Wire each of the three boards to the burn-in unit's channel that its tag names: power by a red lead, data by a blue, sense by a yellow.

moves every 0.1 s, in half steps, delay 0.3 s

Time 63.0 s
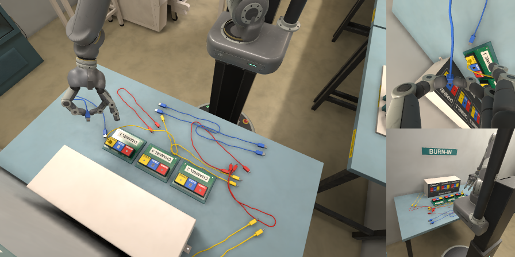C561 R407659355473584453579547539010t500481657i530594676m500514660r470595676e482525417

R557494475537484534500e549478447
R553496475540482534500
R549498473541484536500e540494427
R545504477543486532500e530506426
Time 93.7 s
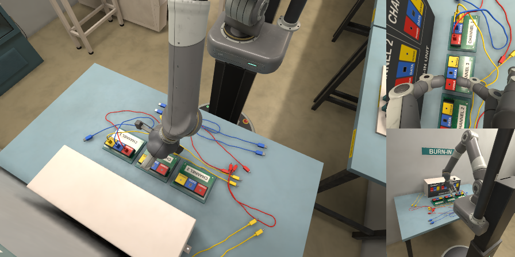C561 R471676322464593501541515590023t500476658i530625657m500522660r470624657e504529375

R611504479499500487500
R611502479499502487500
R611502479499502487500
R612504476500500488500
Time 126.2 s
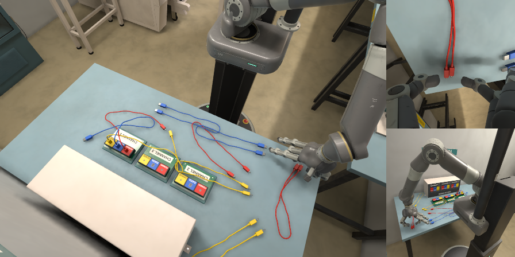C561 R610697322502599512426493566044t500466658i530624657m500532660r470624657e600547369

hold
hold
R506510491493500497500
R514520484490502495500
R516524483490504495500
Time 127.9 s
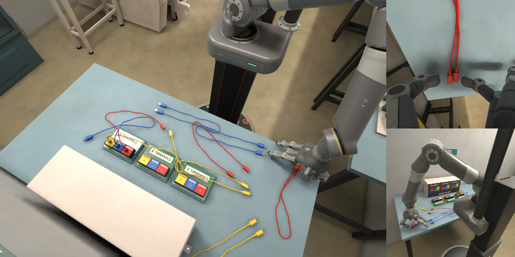C561 R609704322506600504427502568043t500466658i530624657m500532660r470625657e598549366

R498474501t500505499i500496503m500495499r500495505
R502460499t500501500i500500499m500499500r500501500
R502456499t500502500i500499501m500497500r500499501
R503460498i500503497m500499501r500502498
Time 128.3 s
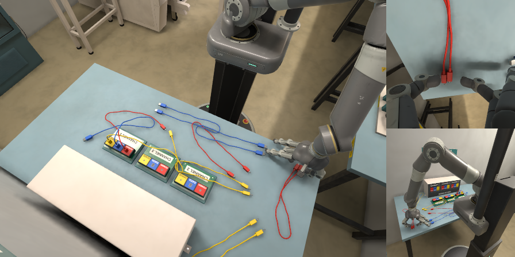C561 R608702323506600504427502568039t500468658i530624657m500530659r470624657e597546368

R502466496i500501500m500498500
R503476498t500499500i500501499m500501501
R502486499t500500501m500500501r500504496
R500492500t500500501
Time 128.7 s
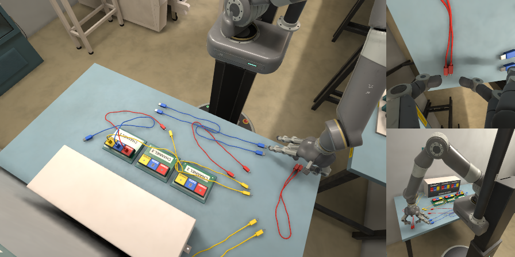C561 R609692322506600504427502568034t500470658i530624658m500527660r470622660e597540372

Rt500501500
hold
Rt500500499
hold
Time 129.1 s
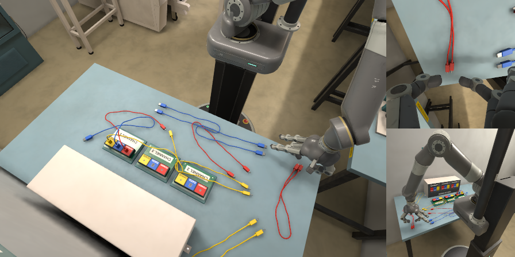C561 R609690322506600504427502568035t500470658i530624657m500528661r470622659e596539374

hold
R504514495
R510528489499500498500
R513538487
R513542487497500499500
R513540490
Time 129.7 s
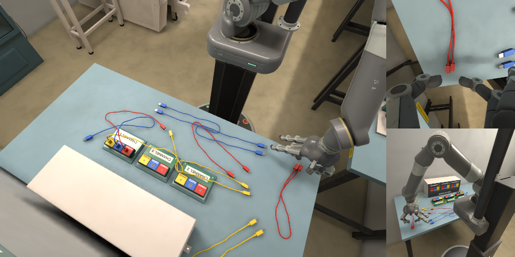C561 R610693321506600504427502568034t500470658i530625657m500528661r470622659e597542372

R511534491499500498500
R504526495
R502518499
R501508502
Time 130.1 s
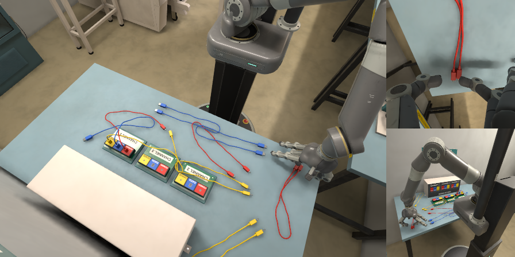C561 R613703318507600503426503568034t500470658i530625657m500528661r470622659e600549367

Rm500501500
hold
hold
R498502501
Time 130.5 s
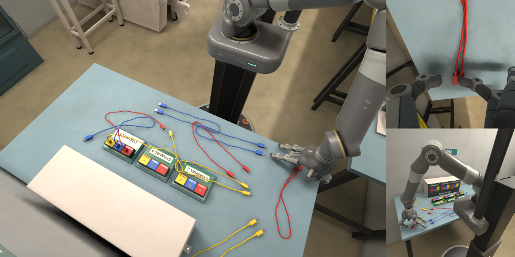C561 R613704318507600503426503568034t500470658i530625657m500527660r470622659e600551366

Rm500501501
hold
Rm500502502
hold
R495502503
R491502508m500503502
R488502512m500503503
R487500513m500504503
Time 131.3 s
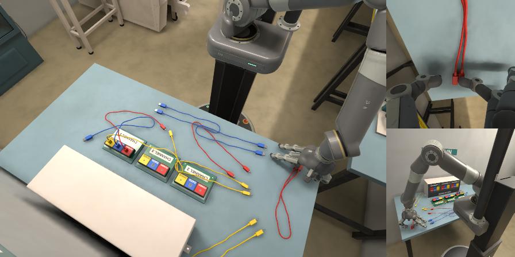C561 R613705318507600503426503568034t500470658i530625657m500527659r470622659e600551366

R487500513
R487502513m500505503
R487502510m500501500
R489498509m500499499
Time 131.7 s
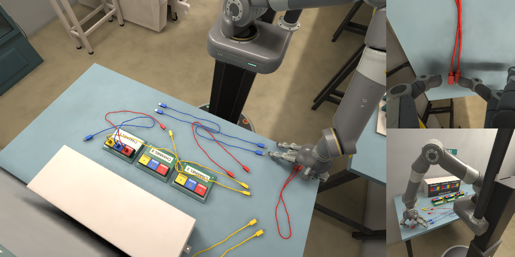C561 R610704321507600503426503568035t500470658i530625657m500528661r470622659e598549366

R494486506m500498498
R498472501
R502458499
R503452498
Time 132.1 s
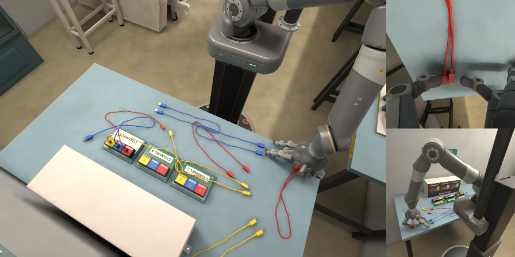C561 R608704323507600503427504568036t500470657i530625657m500529661r470622659e597547366

R502454496
R503462498500500500500
R501474497
R502484499
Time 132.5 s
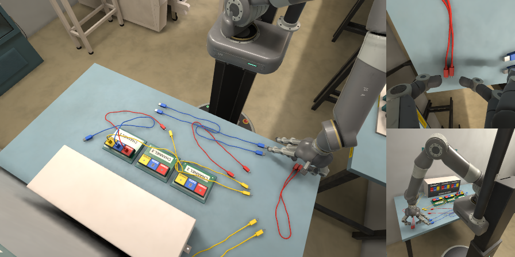C561 R609695323507600503427504568035t500470657i530625657m500528660r470622659e596541372

R502492499
hold
hold
hold
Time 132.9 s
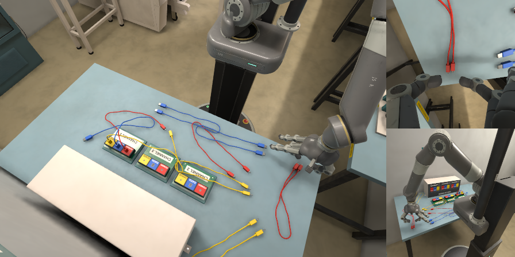C561 R609690322507600503427504568035t500470657i530625657m500528660r470622659e596538374

hold
R507512496
R514522492501498502500
R518530487502498503500
R521532485502498503500
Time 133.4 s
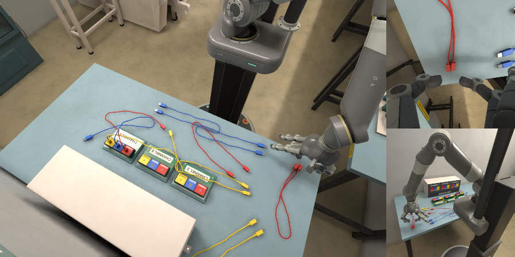C561 R610691322507600503427504568035t500470657i530625657m500528660r470622659e596539373

R521534485505496504500
R519534486505496504500
R516532488e510532482
R512526493
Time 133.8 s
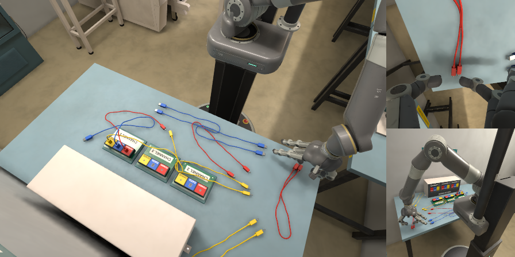C561 R614698318504600506425500566035t500470657i530625657m500528660r470622659e601548370

R505520497
R504516500
R505508504
R508502509
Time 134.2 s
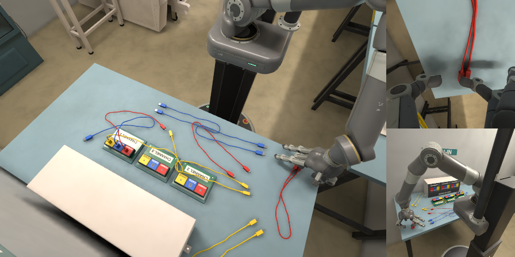C561 R617704317503600507424498565035t500470657i530625657m500528660r470622659e603554367

R513502513
R517500516
R519500516m500501502
R519500516
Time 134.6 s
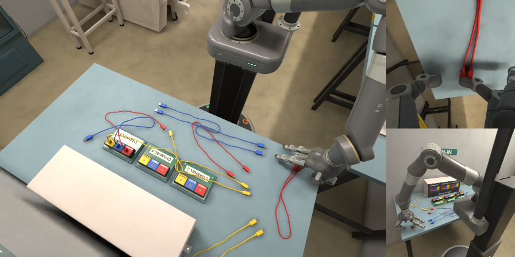C561 R618705318503600507424498565034t500470657i530625657m500527659r470622659e605554368

R517502516
R517502516
R513500513m500500499
R511498510m500499499
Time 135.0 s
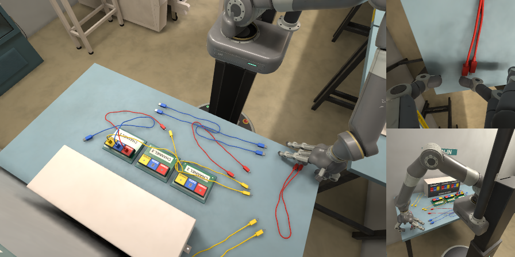C561 R623705322503600506424498565035t500470658i530625657m500528661r470622659e607554370

hold
hold
hold
hold
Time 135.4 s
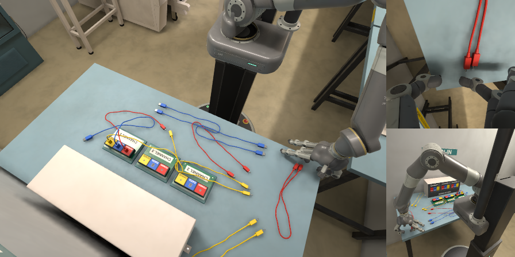C561 R625705324503600506424498566035t500470657i530625657m500528660r470622659e608554372

hold
R495488499499500503500
R487478498501500506500
R474480495501500506500
R458490488501500506500
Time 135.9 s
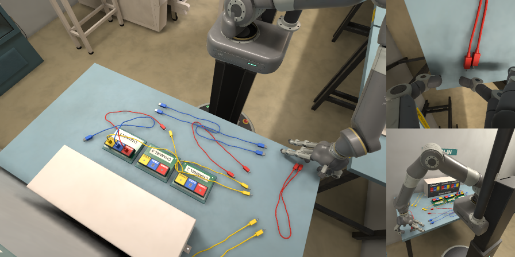C561 R624704323503600506424498565035t500470657i530625657m500528660r470622659e608553373

R449496486501500506500
R448500487
R449504489502500503500
R451510488
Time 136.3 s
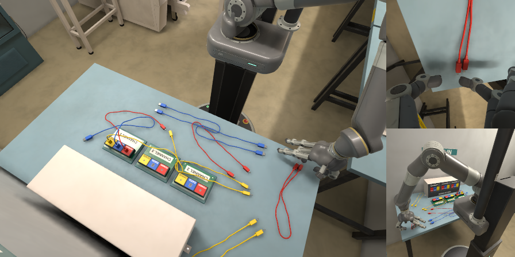C561 R616701322498600507425493565035t500470657i530625657m500528660r470622659e607551372

R460518489
R473524493
R487522498
R498518501
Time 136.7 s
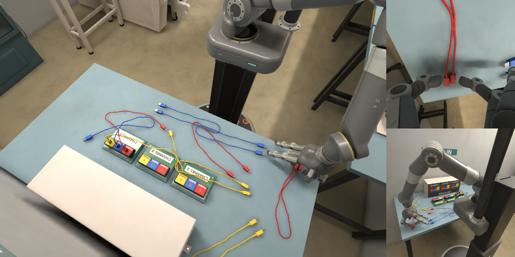C561 R606704319496600508425492565035t500470657i530625657m500528660r470622659e604552368

R503510505
R506502510
R510500517t500500501
R514500519
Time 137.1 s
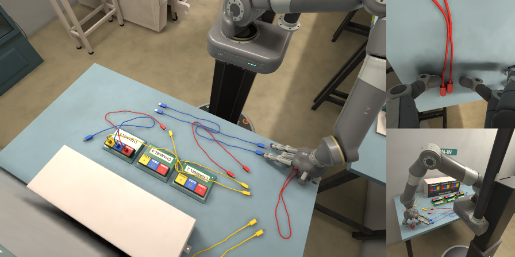C561 R604707319496600508425492565035t500470657i530625657m500528660r470622659e603555366

R516500518
R516500518
R516500518
R516502518
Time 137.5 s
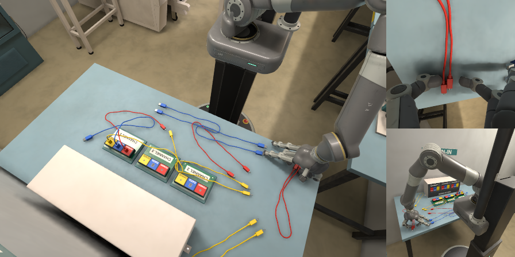C561 R607707323496600508425492565034t500470658i530625657m500528660r470622659e605554368

R515502517
R513500518
R511500514
R509500511t500499501
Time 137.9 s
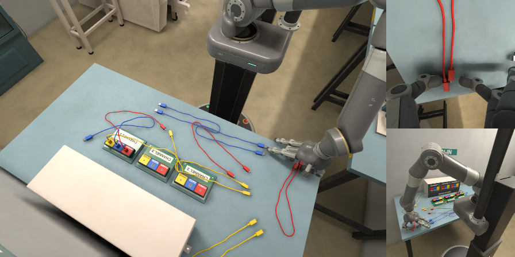C561 R611707327496600508425492565034t500470658i530625657m500528660r470622659e607553371

R506500506
hold
hold
hold
